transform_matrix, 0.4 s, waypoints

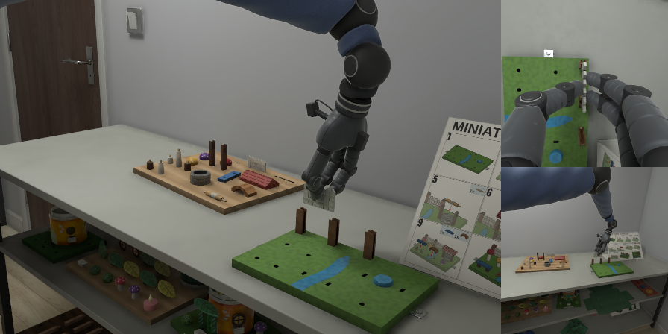R 343 -1058 126, 16 31 -94, 95 -30 6, 0, tips 0 -12 176, 15 9 178, -15 10 178. Base. Camera -589 -1389 475, 85 44 -30, 47 -88 2
matrix: 0.259 0.953 0.156 0.343 0.905 -0.296 0.307 -1.058 0.339 0.061 -0.939 0.126; gripper: 0.000; thumb: 0.000 -0.012 0.176; index: 0.015 0.009 0.178; middle: -0.015 0.010 0.178
base: 0.000 0.000 0.000

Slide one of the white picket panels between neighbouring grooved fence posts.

matrix: 0.259 0.953 0.156 0.345 0.904 -0.296 0.307 -1.057 0.339 0.061 -0.939 0.118; thumb: 0.000 -0.001 0.172; index: 0.015 0.000 0.175; middle: -0.015 0.002 0.175
